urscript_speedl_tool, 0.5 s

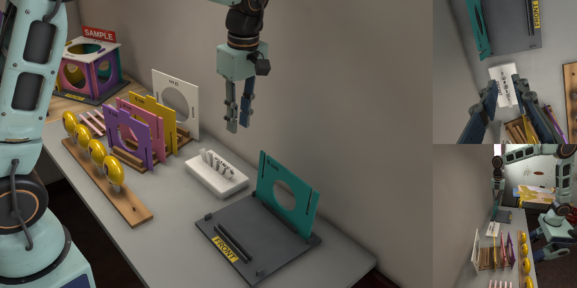R 61 475 763, 0 100 0, -76 1 -65, 28. Base. Camera 718, 1 58 82, 100 -2 0

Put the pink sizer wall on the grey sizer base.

speedl(in_tool([-0.232, 0.056, 0.003, 0.00, 0.00, -0.15]), a=5)
rq_move(202)
set_base([0.000, 0.000, 0.000])
